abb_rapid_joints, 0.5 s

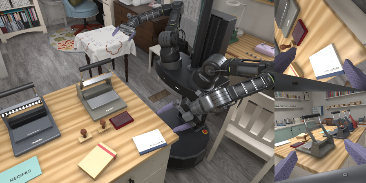R joints -19 -58 -74 127 21 63 64, 312 -397 204, 81 58 -7, 58 -80 15, 110. L joints -76 -49 -80 116 -37 51 33, 489 301 104, 45 -53 -72, -35 64 -69, 110. Torso joints 526. Camera 946 707 798, -43 -62 -65, -82 57 0
T_ROB_R: MoveAbsJ [-19.2,-58.0,-74.1,127.0,21.4,63.0,63.7], vmax, fine, tool0;
T_ROB_R: g_MoveTo 110.0;
T_ROB_L: MoveAbsJ [-75.6,-49.1,-80.1,115.5,-37.4,51.1,33.3], vmax, fine, tool0;
T_ROB_L: g_MoveTo 110.0;
Set_torso [526.3];

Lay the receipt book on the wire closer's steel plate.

T_ROB_R: MoveAbsJ [-19.2,-58.0,-74.2,127.0,21.3,63.0,63.7], vmax, fine, tool0;
T_ROB_L: MoveAbsJ [-70.4,-42.9,-78.7,127.9,-58.5,35.6,24.1], vmax, fine, tool0;
